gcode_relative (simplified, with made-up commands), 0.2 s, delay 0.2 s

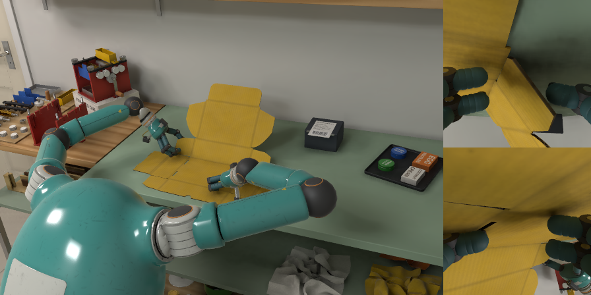R 517 -86 11, 42 63 -65, -75 65 15, 46, tips 0 -32 130, 12 32 131, -12 31 130. L 640 173 19, 20 -66 -72, 95 30 -1, 46, tips 0 32 130, 12 -31 131, -12 -31 131. Base. Camera -651 -838 942, 73 47 -49, 51 -86 -7

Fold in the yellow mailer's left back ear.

T1 G91 G1 X0.0 Y0.0 Z0.0 A0.0 B0.0 C0.0 S49.4
T2 G91 G1 X-21.0 Y-8.8 Z12.5 A0.0 B0.0 C0.0 S45.8
